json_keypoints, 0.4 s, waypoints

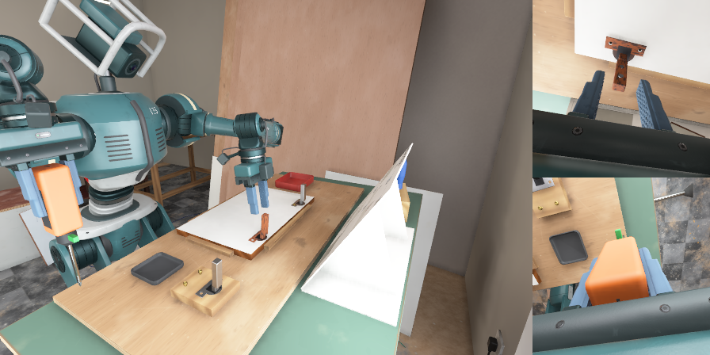R 313 -290 254, 13 0 -99, -1 -100 0, 42. L 447 96 126, 15 -2 -99, 1 100 -2, 40. Base. Camera 805 -474 430, -48 82 -32, 86 51 -1
{"right": {"points": [297.4, -289.9, 373.4, 312.7, -258.9, 254.4, 312.4, -320.8, 254.3]}, "left": {"points": [429.0, 98.3, 244.4, 446.8, 125.8, 125.1, 446.4, 65.9, 126.3]}, "base": [0.0, 0.0, 0.000]}

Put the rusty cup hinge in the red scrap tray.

{"right": {"points": [297.1, -289.5, 374.5, 312.4, -263.3, 255.5, 312.2, -315.6, 255.5]}, "left": {"points": [451.3, 96.9, 201.0, 461.9, 125.1, 81.0, 461.0, 65.2, 81.8]}}
